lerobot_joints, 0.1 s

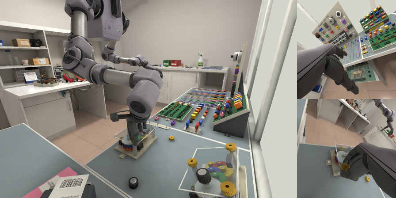R joints 12 34 70 62 -109 -128, 349 -456 86, 1 1 -100, -51 86 0, 21, tips 15 28 125, 22 64 126, 5 64 126, -11 40 66, -27 38 60. L joints -46 20 133 -4 -36 23, 290 321 190, 24 0 -97, -97 0 -24, 96, tips 15 12 123, 26 -105 124, 5 -106 125, -16 -106 122, -40 -102 103. Torso joints 575. Base. Camera 503 -867 391, -22 92 -31, 97 22 -1
{"right_j1.pos": 11.7, "right_j2.pos": 33.6, "right_j3.pos": 70.3, "right_j4.pos": 61.9, "right_j5.pos": -108.8, "right_j6.pos": -128.1, "right_grip.pos": 22, "right_thumb_x.pos": 15.1, "right_thumb_y.pos": 27.6, "right_thumb_z.pos": 124.6, "right_index_x.pos": 22.0, "right_index_y.pos": 64.3, "right_index_z.pos": 126.1, "right_middle_x.pos": 5.0, "right_middle_y.pos": 63.5, "right_middle_z.pos": 125.9, "right_ring_x.pos": -11.3, "right_ring_y.pos": 40.2, "right_ring_z.pos": 66.1, "right_little_x.pos": -27.1, "right_little_y.pos": 37.8, "right_little_z.pos": 59.6, "left_j1.pos": -46.3, "left_j2.pos": 20.2, "left_j3.pos": 132.6, "left_j4.pos": -4.2, "left_j5.pos": -35.9, "left_j6.pos": 23.2, "left_grip.pos": 100, "left_thumb_x.pos": 15.0, "left_thumb_y.pos": 12.0, "left_thumb_z.pos": 123.1, "left_index_x.pos": 25.9, "left_index_y.pos": -105.4, "left_index_z.pos": 124.4, "left_middle_x.pos": 5.0, "left_middle_y.pos": -106.2, "left_middle_z.pos": 125.3, "left_ring_x.pos": -16.1, "left_ring_y.pos": -106.3, "left_ring_z.pos": 121.7, "left_little_x.pos": -39.7, "left_little_y.pos": -102.0, "left_little_z.pos": 103.2, "t1.pos": 575.0, "forward.pos": 0.0, "left.pos": 0.0, "turn_left.pos": 0.0}

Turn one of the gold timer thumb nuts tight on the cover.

{"right_j1.pos": 9.5, "right_j2.pos": 35.8, "right_j3.pos": 71.9, "right_j4.pos": 67.4, "right_j5.pos": -104.5, "right_j6.pos": -119.4, "right_grip.pos": 5, "right_thumb_x.pos": 16.1, "right_thumb_y.pos": 40.6, "right_thumb_z.pos": 120.6, "right_index_x.pos": 21.0, "right_index_y.pos": 56.3, "right_index_z.pos": 123.1, "right_middle_x.pos": 5.0, "right_middle_y.pos": 57.5, "right_middle_z.pos": 122.9, "right_ring_x.pos": -11.3, "right_ring_y.pos": 40.2, "right_ring_z.pos": 63.1, "right_little_x.pos": -27.1, "right_little_y.pos": 37.8, "right_little_z.pos": 56.6, "left_j1.pos": -46.4, "left_j2.pos": 20.3, "left_j3.pos": 132.6, "left_j4.pos": -4.1, "left_j5.pos": -35.8, "left_j6.pos": 23.2, "left_grip.pos": 100, "left_thumb_x.pos": 15.0, "left_thumb_y.pos": 11.9, "left_thumb_z.pos": 123.1, "left_index_x.pos": 25.9, "left_index_y.pos": -105.4, "left_index_z.pos": 124.4, "left_middle_x.pos": 5.0, "left_middle_y.pos": -106.2, "left_middle_z.pos": 125.3, "left_ring_x.pos": -16.1, "left_ring_y.pos": -106.3, "left_ring_z.pos": 121.7, "left_little_x.pos": -39.7, "left_little_y.pos": -102.0, "left_little_z.pos": 103.2, "t1.pos": 575.1, "forward.pos": 0.1, "left.pos": -0.1, "turn_left.pos": 0.0}
